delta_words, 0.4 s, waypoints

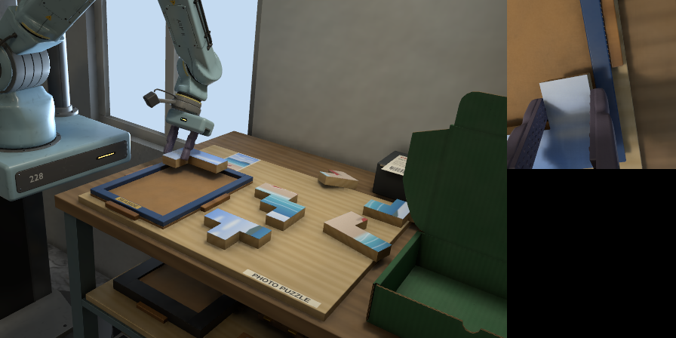R -154 393 1024, -27 88 -39, -83 0 56, 38. Base. Camera 456, 3 38 92, 100 -8 0

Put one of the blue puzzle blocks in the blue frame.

R down 11 close 38 B500500500
